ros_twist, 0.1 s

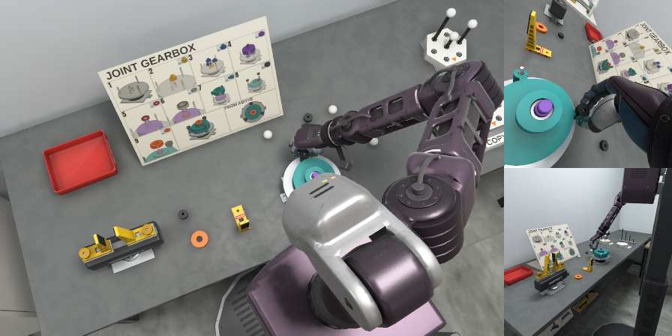R 362 -234 102, 0 0 -100, 68 73 0, 20, tips 13 21 104, 21 54 106, 5 53 105, -9 35 47, -18 35 42. Base. Camera 73 91 1207, 28 -16 -95, -52 -86 0

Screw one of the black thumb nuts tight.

twist: {linear: {x: 0.004, y: 0.007, z: -0.002}, angular: {x: 0.03, y: 0.02, z: 1.75}}
gripper: {position: 0.027}
thumb: {thumb_x: -0.002, thumb_y: -0.028, thumb_z: 0.000}
index: {index_x: -0.002, index_y: 0.032, index_z: 0.000}
middle: {middle_x: 0.000, middle_y: 0.033, middle_z: 0.001}
ring: {ring_x: 0.000, ring_y: 0.000, ring_z: 0.000}
little: {little_x: 0.000, little_y: 0.000, little_z: 0.000}
cmd_vel: {linear: {x: 0.000, y: 0.000}, angular: {z: 0.00}}
